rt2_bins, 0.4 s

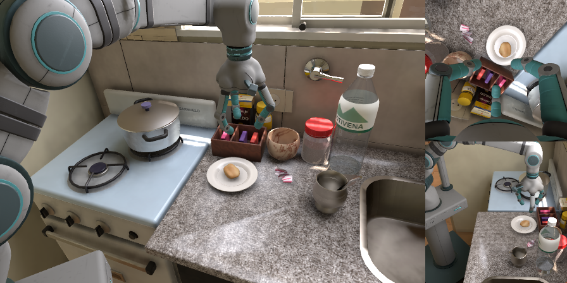R 573 357 188, 0 0 -100, -74 67 0, 70, tips 0 -44 179, 39 22 179, -39 22 179. Camera 267 -251 608, 27 77 -58, 92 -39 -9

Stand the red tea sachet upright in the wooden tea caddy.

0 127 128 129 128 128 128 158 128 128 128 128 128 128 128 128 128
